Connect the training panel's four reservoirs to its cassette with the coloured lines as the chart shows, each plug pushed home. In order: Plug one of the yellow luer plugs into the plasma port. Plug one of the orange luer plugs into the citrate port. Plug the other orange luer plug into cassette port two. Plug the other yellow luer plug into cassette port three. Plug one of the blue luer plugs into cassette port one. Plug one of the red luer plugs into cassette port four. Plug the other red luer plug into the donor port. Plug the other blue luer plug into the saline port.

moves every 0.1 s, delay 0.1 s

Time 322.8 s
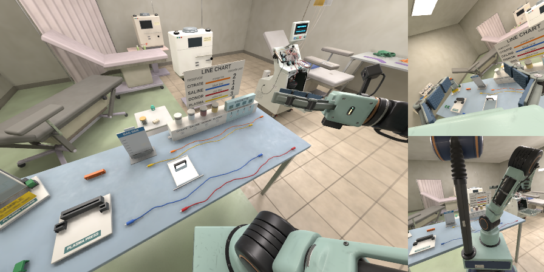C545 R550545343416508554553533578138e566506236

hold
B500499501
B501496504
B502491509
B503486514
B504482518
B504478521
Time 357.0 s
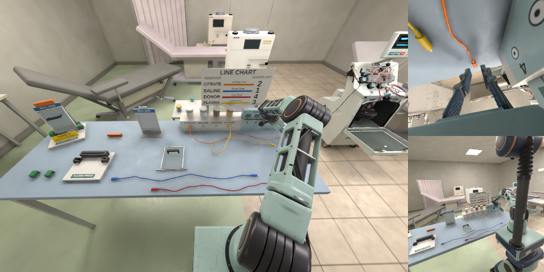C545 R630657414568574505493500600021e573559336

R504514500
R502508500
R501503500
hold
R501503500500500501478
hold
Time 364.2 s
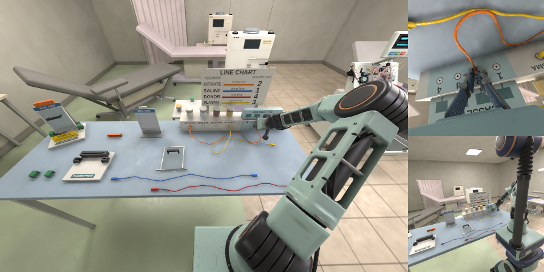C545 R586649425498573568400500497013e587537313

hold
hold
hold
R501498496500501500500
R501491487500503500500
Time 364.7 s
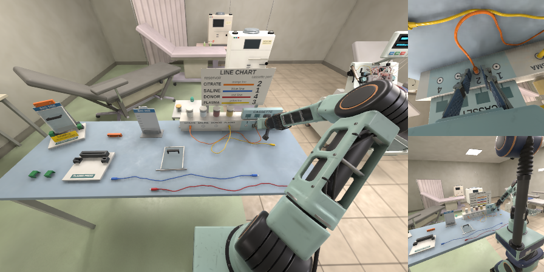C545 R586649425498573568400500497030e587536312

R501487482501507500500
R502489485502512500500
R503494490503517500500
R503496492504519500500
R504496491504518499500
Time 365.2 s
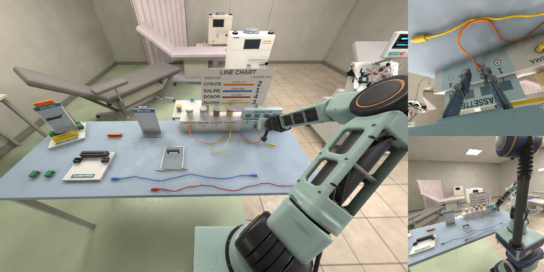C545 R587644418511571569401500515030e587532307

R505497491503518499500
R505497492502518499500e492499508
R505498492502519499500
R506499491502519499500
R506500491502519499500
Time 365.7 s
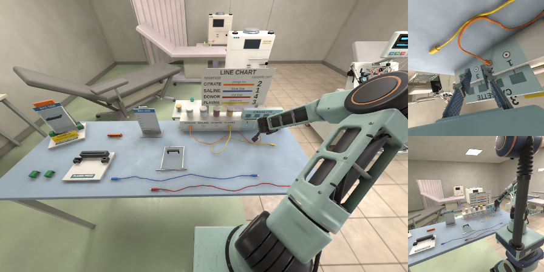C545 R590642413538566564414500552030e583531311

R507500491501519499500
R507500492500519499500
R507501492500519500500e492508514
R507502492500519500500e494510514
R508502492500519501500e494510514
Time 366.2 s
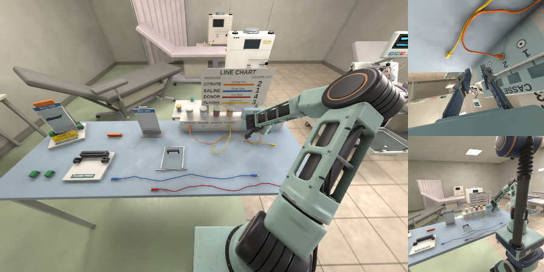C545 R594642408558565549435500576030e578533317

R507502492499519501500
R507503492499519502500
R507504492499518502500
R507505492499518502500
R507505493500518503500
